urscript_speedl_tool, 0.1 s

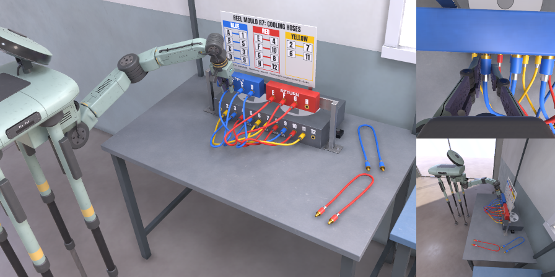R -24 1011 1688, 15 96 24, 83 1 -56, 16. Base. Camera 1210, -7 60 80, 99 11 0

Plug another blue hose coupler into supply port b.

speedl(in_tool([0.000, 0.000, 0.000, 0.00, 0.00, 0.00]), a=5)
rq_move(255)
set_base([0.000, 0.000, 0.00])
